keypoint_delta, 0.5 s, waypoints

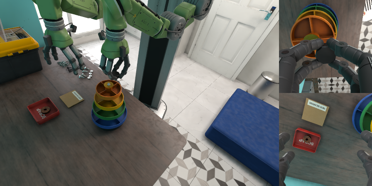R -258 377 516, 0 100 0, 92 0 -38, 113, tips 19 -65 146, 18 65 147, -18 65 146, -18 -65 147. L -51 364 467, 0 100 1, 74 -1 67, 3, tips 20 8 144, 18 -11 145, -18 -12 145, -18 12 145. Base. Camera 632, 9 69 71, 99 -12 0

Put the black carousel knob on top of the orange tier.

R500500500496500501504501498t500500500i500500501m500500500r500499500 L476500483490501499508500497t498484491i500529483m500527485r500471484 B500500500
